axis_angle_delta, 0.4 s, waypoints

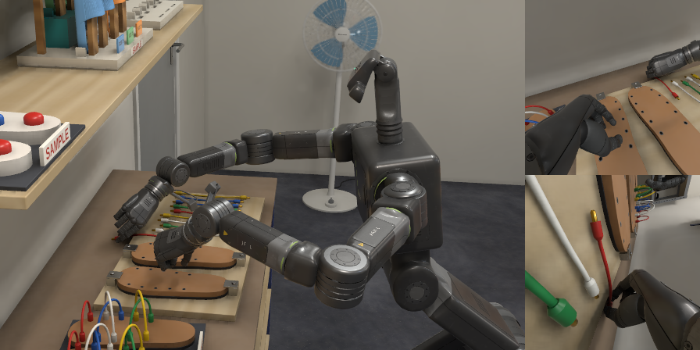R 730 -63 15, 67 -9 -74, 14 99 1, 0, tips 15 37 124, 16 58 126, 7 44 70, -10 40 62, -21 39 56. L 568 205 86, -7 -46 -88, -99 15 0, 10, tips 15 -29 125, 15 -64 126, 6 -44 75, -10 -41 66, -22 -39 59. Base. Camera 469 1746 911, -6 -93 -37, -100 5 3

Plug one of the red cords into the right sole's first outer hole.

right position: -1.2 0.2 4.3; rotation: 0.61 0.40 -0.68 12.1; gripper: 0.0; thumb: 0.2 0.7 -0.2; index: 0.1 -0.8 -0.3; middle: 0.0 0.0 -0.4; ring: 0.0 0.1 -0.4; little: 0.0 0.1 -0.2
left position: 0.0 0.0 0.0; rotation: 0.09 -0.99 -0.05 0.1; gripper: 1.0; thumb: 0.0 0.0 0.0; index: 0.0 0.0 0.0; middle: 0.0 0.0 0.0; ring: 0.0 0.0 0.0; little: 0.0 0.0 0.0
base: 0.0 0.0 0.0
